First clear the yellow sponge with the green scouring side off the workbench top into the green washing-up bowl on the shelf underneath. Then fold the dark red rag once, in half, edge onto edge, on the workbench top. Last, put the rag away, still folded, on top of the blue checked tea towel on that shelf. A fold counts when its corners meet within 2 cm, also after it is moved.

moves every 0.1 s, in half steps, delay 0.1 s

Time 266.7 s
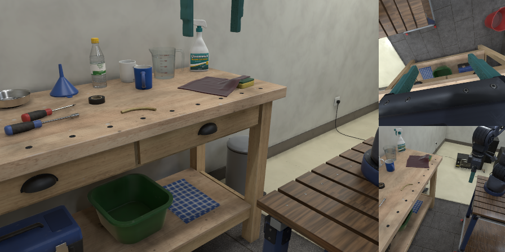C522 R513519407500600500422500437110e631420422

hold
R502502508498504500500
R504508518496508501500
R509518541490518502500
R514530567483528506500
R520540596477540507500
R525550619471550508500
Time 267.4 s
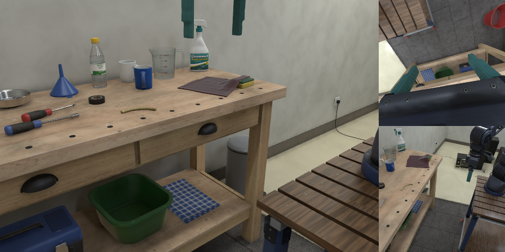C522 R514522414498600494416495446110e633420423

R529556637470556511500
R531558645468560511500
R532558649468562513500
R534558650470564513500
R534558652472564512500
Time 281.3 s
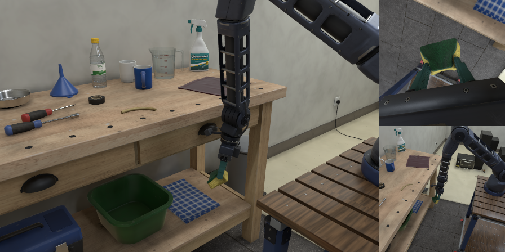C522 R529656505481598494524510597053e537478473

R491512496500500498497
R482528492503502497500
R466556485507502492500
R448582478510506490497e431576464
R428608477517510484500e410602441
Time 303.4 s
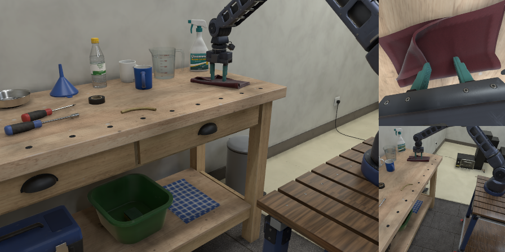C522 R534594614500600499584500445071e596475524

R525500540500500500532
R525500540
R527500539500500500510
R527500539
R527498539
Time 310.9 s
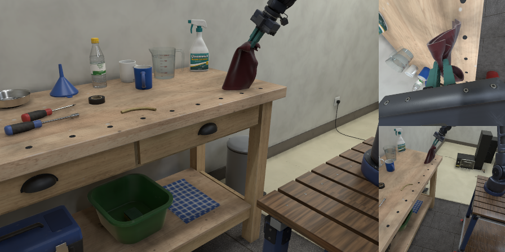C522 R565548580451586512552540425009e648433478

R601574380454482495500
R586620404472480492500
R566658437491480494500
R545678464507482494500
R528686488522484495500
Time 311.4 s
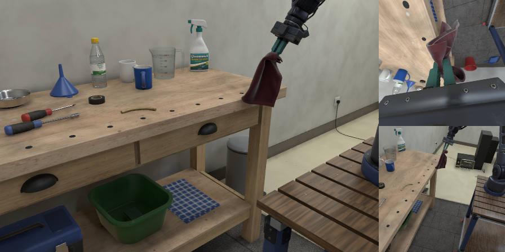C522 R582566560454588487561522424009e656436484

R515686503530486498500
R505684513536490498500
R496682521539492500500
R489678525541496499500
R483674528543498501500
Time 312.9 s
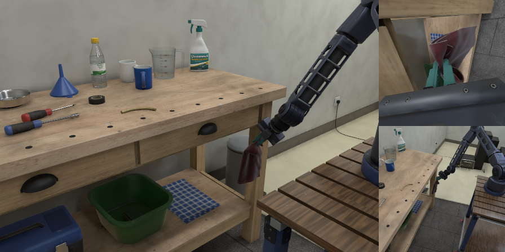C522 R571659574454574549558567453008e666513548

R482528512
R490512508507504503500
R497504505
hold
hold
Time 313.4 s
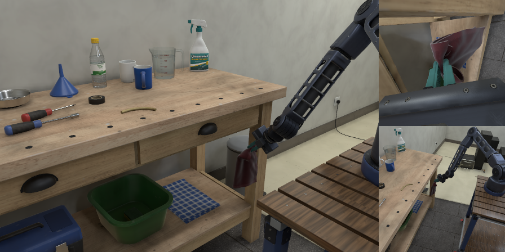C522 R568664576454569556554572456008e666520550

hold
hold
hold
hold
hold
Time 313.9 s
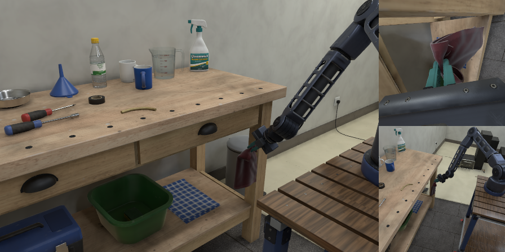C522 R568664576454569556554572456008e666520550

hold
hold
hold
hold
hold
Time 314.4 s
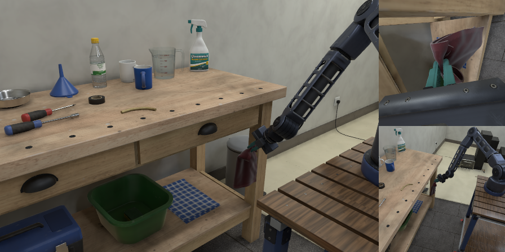C522 R568664576454569556554572456008e666520550

hold
hold
hold
hold
hold
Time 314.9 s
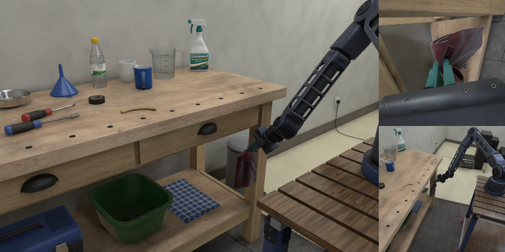C522 R568664576454569556554572456008e666520550

hold
hold
R495504503504498499500e484500503
R490512508508496498500e463500508
R478526521514496497500e436512516
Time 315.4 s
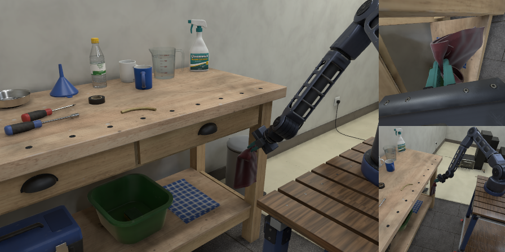C522 R568664576454569556554572457008e664520551

R466538534522496495500e429538521
R449546550531500500500e434578528
R436550563540508508500e443616531
R422546574545516519500e453650530
R415540581547524529500e458670525
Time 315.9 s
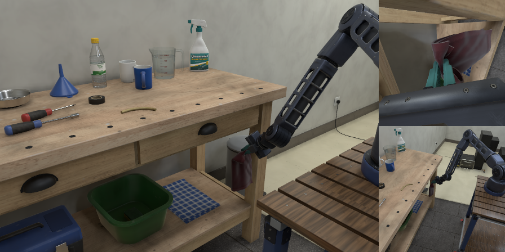C522 R559672585454558567554578470008e652535556

R408532587545526537500e461678517
R406526587542526542500e459674507
R402522588536520543500e453660500
R402518586530514543500e448644495
R399518583523506540500e443624490
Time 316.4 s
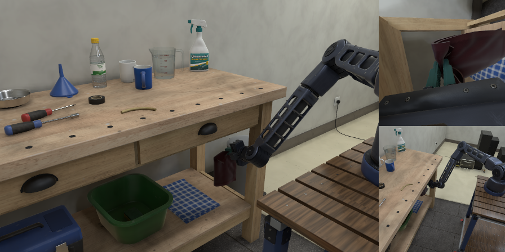C522 R541678602456526586530595487008e643567558

R399518581518502537500e440608486
R398520577513496534500e435594485
R399522573510492529500e431584482
R398524569507486525500e428574480
R399528564505484522500e424568479
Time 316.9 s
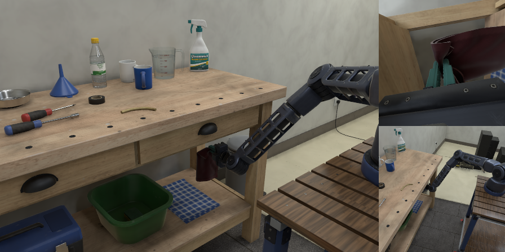C522 R521682617452506587507600497008e630586555

R399534556501480516500e421562476
R398542548498478511500e419558474
R399554536495476503500e416554471
R400566521489474496500e416548469
R415570504488476490500e427536475
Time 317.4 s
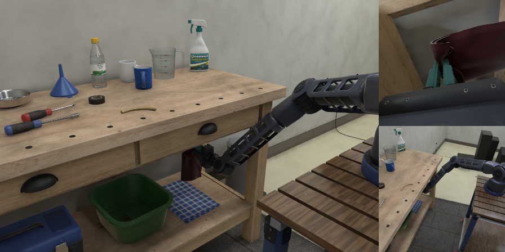C522 R502691627440501580500600498008e614597550

R434568487486478484500e442522480
R457554482488484484500e463510488
R476540483491490488500
R487522488
hold
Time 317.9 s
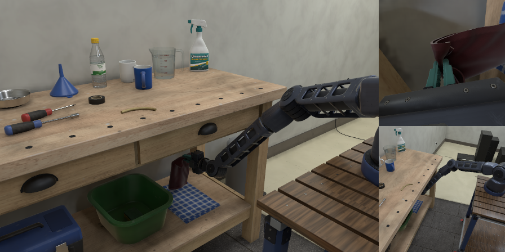C522 R491702626431512572509599491008e605600547

hold
hold
R500500500498500498500
hold
hold
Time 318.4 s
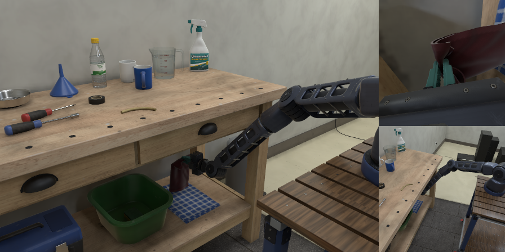C522 R490703625431514571510599490008e605600547

hold
hold
hold
hold
hold
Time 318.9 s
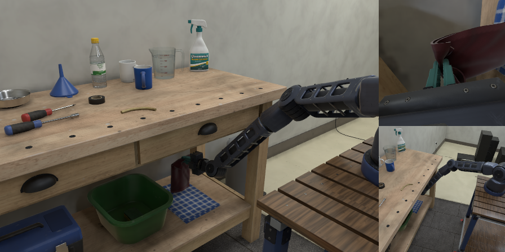C522 R491703625431514571510599490008e605600548

hold
hold
hold
hold
hold
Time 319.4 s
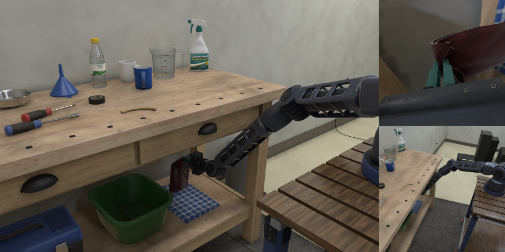C522 R491703625431514571510599490008e605600548

hold
hold
hold
hold
hold
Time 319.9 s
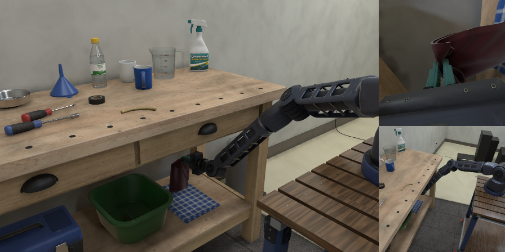C522 R491703625431514571510599490008e605600548

hold
hold
hold
R505506493498500498500
R513514483495502495500
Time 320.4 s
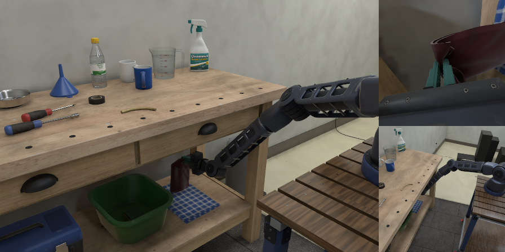C522 R491703625431514571510599490008e605600548

R525528464488504490500
R534544450483506485500e525484511
R542564438475508481500e523486511
R543580434473508477500e516490507
R543592434470510476500e502498502
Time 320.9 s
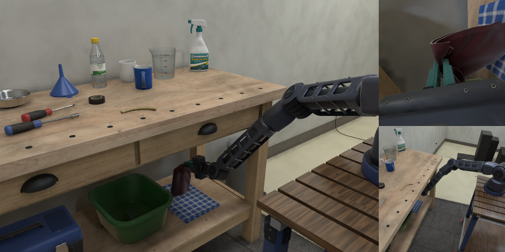C522 R496710617435526571517596480008e609598549

R544600436470510476500e493506497
R542602438471510478500e486510493
R542600438473510477500e482510492
R540594440475508479500
R539584443475508481500
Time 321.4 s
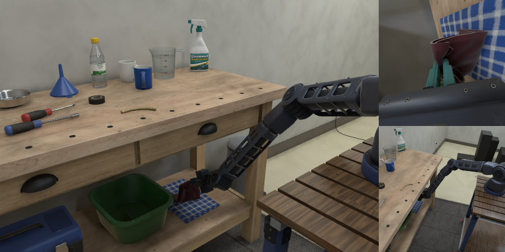C522 R504730605445549568529587461008e607599548

R533568452480506484500
R525550464485506487500
R514530479
hold
hold
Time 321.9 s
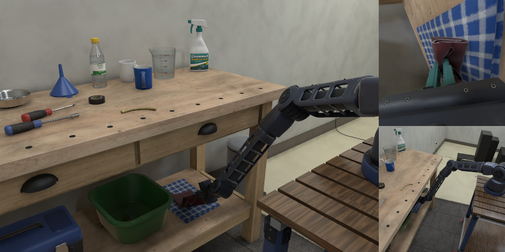C522 R509741597453560564535580451008e604600547

hold
hold
R505502493498500498500e505498503
R507506486493500495500e503494503
R514514470488502490500e495484505
R520520459481502488500
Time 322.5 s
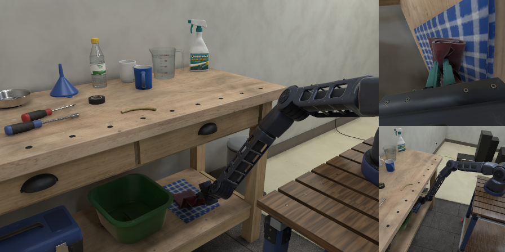C522 R510742595454562563536578449008e604599547

R525526446474504483500
R530528438469502478500
R528526439469500478500e451448500
R523520446471500480500e451452498
R518514459476500485500e458462497
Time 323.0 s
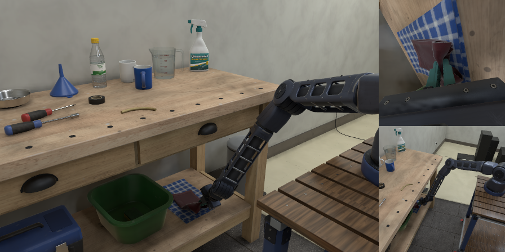C522 R515747585462577552543564436008e597592548

R510510471483500487540e464470495
R507504484490498492540e477480497
R504502491495500495540
R501502496498500498540
R500500498498500498520
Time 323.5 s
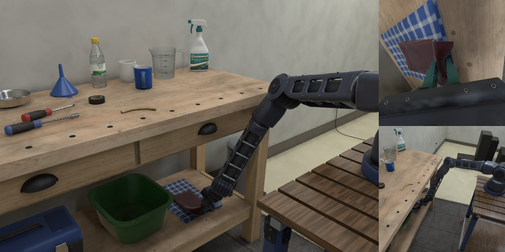C522 R517749580467584544547555431041e593588548

hold
hold
R502498498
R505494493500500502500
R509486486499498504500
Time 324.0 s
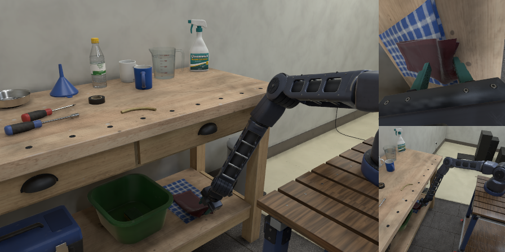C522 R517749580468584544548554431050e593587548

R516476478500496508500
R522462467497494513500
R528450457495494515500e599480532
R532432448497494513500e597462533
R537422445e578444528
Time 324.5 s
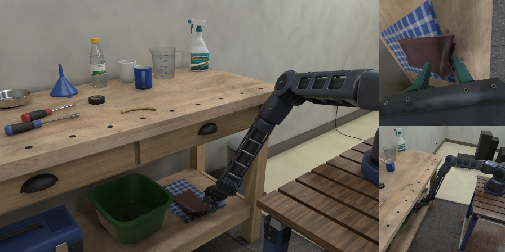C522 R521742574461582541546556431050e606584552

R538418447500500498500e533422522
R537424455502504489500e492412512
R531440465503506485500
R523458475503506485500
R514476487
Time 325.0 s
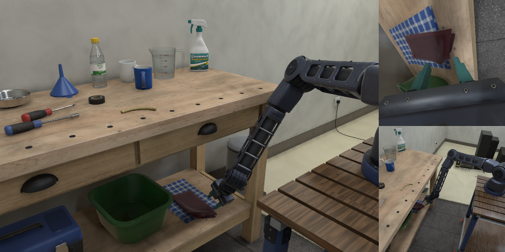C522 R527728565464583542547555431050e608569555

hold
R504496499502502498500
hold
hold
hold
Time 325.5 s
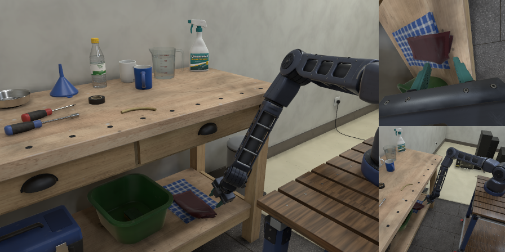C522 R529726564467584544547555431050e605567555

hold
hold
hold
hold
hold
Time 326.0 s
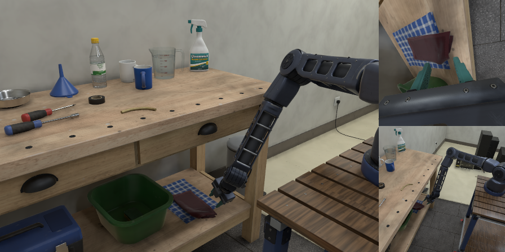C522 R529726564467584544547555431050e605566555

hold
hold
hold
hold
hold
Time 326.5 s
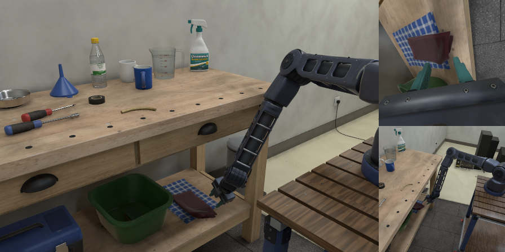C522 R529726564467584544547555431050e605566555

done
